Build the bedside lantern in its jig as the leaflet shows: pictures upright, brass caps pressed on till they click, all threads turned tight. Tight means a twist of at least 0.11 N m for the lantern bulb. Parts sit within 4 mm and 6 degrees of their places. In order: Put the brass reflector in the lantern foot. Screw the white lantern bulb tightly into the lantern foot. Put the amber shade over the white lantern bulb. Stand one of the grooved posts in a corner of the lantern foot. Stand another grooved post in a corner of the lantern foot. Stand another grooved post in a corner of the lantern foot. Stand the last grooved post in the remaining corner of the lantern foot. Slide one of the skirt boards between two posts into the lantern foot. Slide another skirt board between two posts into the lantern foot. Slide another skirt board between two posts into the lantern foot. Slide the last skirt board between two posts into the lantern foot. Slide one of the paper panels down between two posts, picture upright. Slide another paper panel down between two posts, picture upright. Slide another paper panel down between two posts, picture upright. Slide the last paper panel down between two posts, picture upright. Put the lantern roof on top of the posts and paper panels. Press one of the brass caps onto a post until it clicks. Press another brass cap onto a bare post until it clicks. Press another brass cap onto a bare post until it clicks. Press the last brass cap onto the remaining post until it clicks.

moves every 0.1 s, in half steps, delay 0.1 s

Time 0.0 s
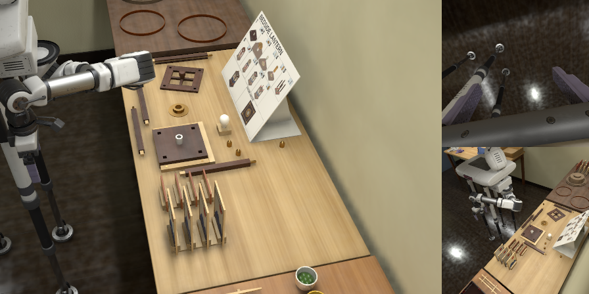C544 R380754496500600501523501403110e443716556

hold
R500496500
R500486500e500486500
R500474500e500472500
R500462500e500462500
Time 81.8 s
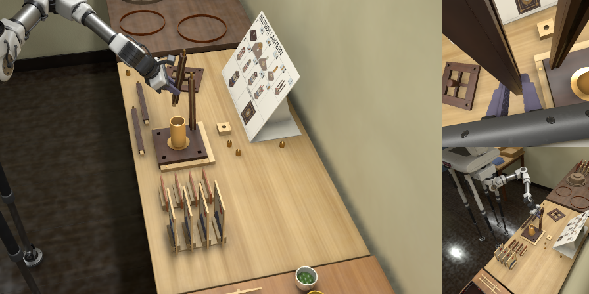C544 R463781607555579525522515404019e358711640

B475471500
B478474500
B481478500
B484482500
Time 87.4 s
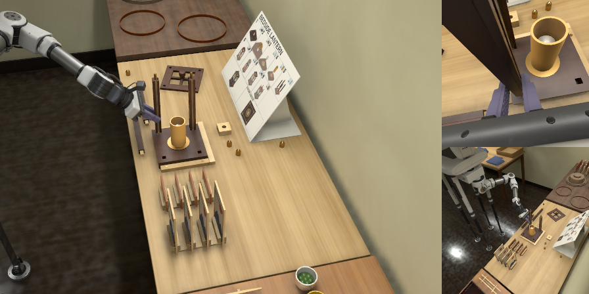C544 R450793589570570516523499403019e333728623

R492516502
R494516502
R494512502502500504521
R496508502
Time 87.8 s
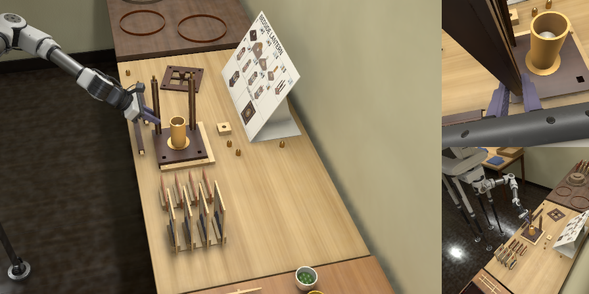C544 R450795588570569516522499403019e332729623

R496506502
hold
hold
hold
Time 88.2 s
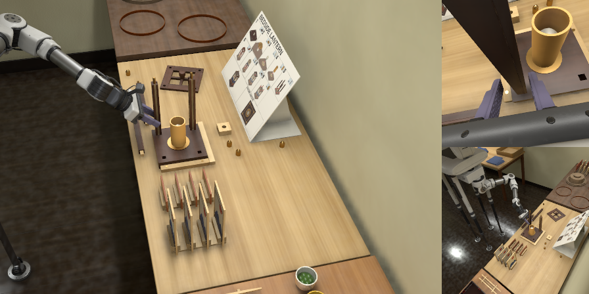C544 R449796589569570516522500403040e333729623

R496498498500500502500
R476486494
R450474490500498502500
R430470484498490510500
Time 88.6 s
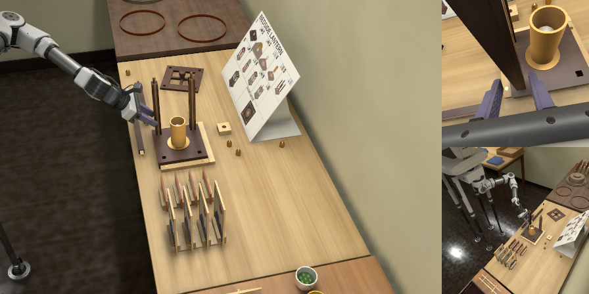C544 R444793588569571516523500403040e329726623

R420472482494480520486
R416480478488466532500e506462502
R416488478482456542500e528468500
R422492478476452546500e534476500
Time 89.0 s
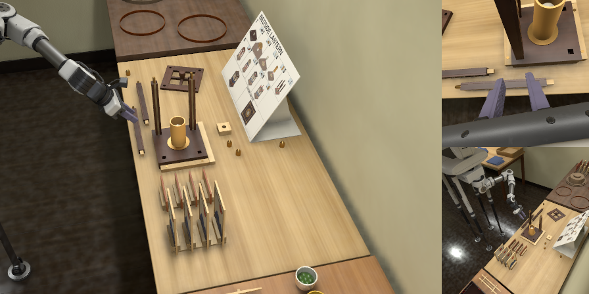C544 R426788583547585523545500411026e328719624

R432494480472450546500
R444494482468452542500
R456496484466452538500
R470498488462450536500
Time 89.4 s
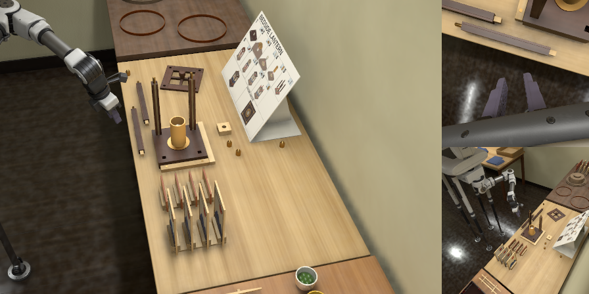C544 R414786579512598513574500432026e333717624

R486502492458450532500
R502506496456450526500e498548498
R512510500454452522500
R526514506452452518500
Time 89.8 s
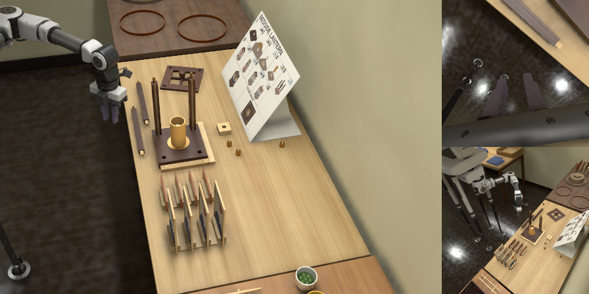C544 R413787578493598481593500464026e333726623

R538520512450452514500
R550524516450452508500
R558528520452452502500
R562534522454454498500
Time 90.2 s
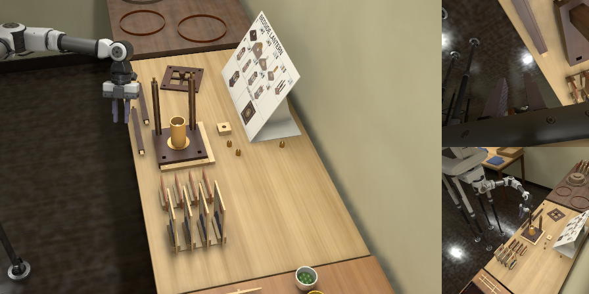C544 R423792581500584445600500500026e333740620

R558540522458458496500
R540544516474472496500
R518542508488488496500
R506526502
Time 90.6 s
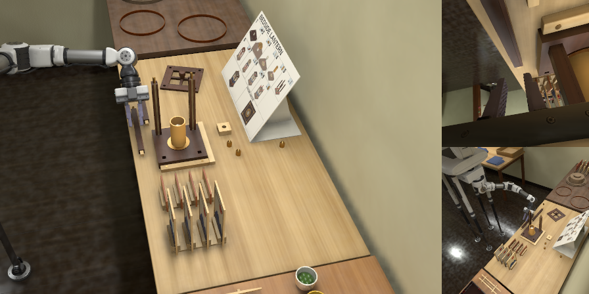C544 R432801585515570430598500521026e333752616

R502510500
R500502500502500500500
hold
R500504500
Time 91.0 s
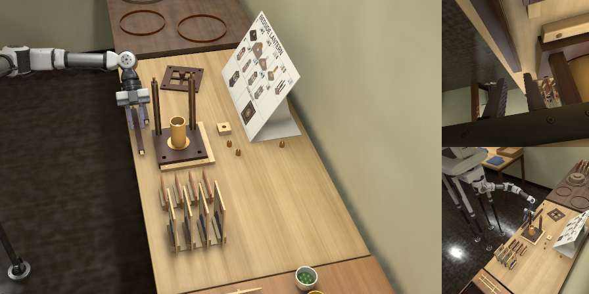C544 R432803585515570430598500521026e333753616

R502522496502498500500
R502544492504496500500
R502554494
R500550498500498500485
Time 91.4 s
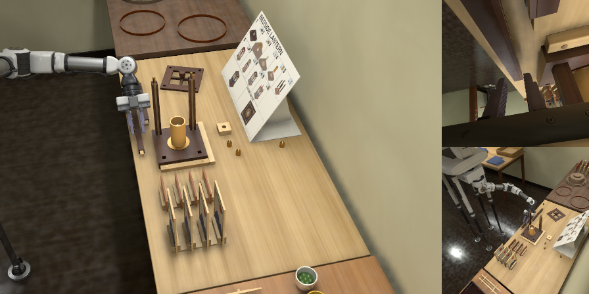C544 R432810584516571431597500523026e333756614

R500530500
R500510500
hold
R500496500
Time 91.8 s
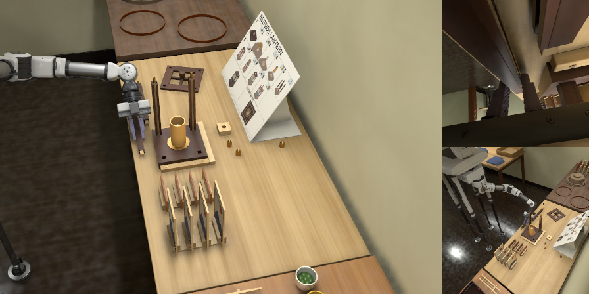C544 R432814583517571431597500523019e334758613

R498474498502500502500
R494446496506500502500
R480430484520502506500
R464428470534502512500
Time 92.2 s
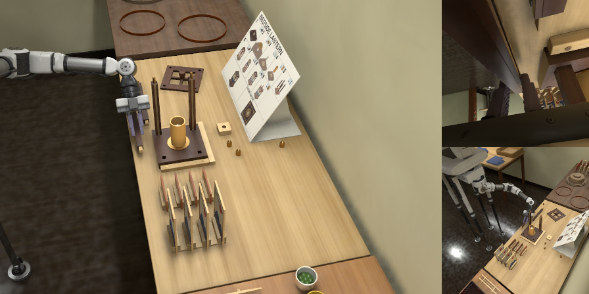C544 R430805582515576436597500523019e331751617

R452430460544502516500
R452434456550502518500e510400528
R468444450552504518500
R492456448552504518500
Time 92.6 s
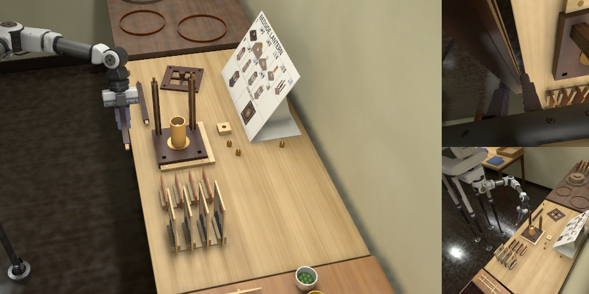C544 R421791573503595468597504522019e334730623

R522472446552504520500
R548486446552504520500
R570492456552504518500
R582490468552506516500
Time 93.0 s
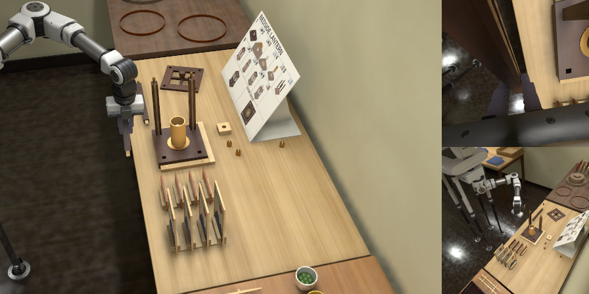C544 R430786563489599507597510522019e367713614

R592486484552506516500
R598484498552508516500
R596488504550508516500e614470376
R586496506544506514500e594472376
